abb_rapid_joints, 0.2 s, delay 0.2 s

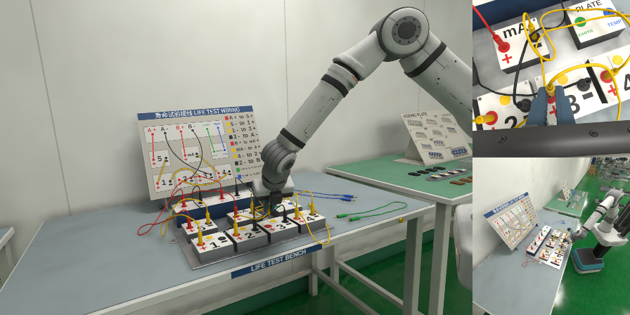R joints -29 39 101 -53 44 115, 632 170 105, 40 -42 -82, -71 -70 1, 10. Torso joints 512. Base. Camera 225 874 421, 58 -79 -19, -81 -58 -7
MoveAbsJ [-28.6,39.4,100.5,-53.5,43.9,114.9], vmax, fine, tool0;
g_MoveTo 10.1;
Set_torso [511.6];
Set_base [0.0,0.0,0.0];

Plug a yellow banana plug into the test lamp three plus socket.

MoveAbsJ [-28.6,40.5,100.8,-54.5,43.1,116.6], vmax, fine, tool0;
g_MoveTo 0.0;
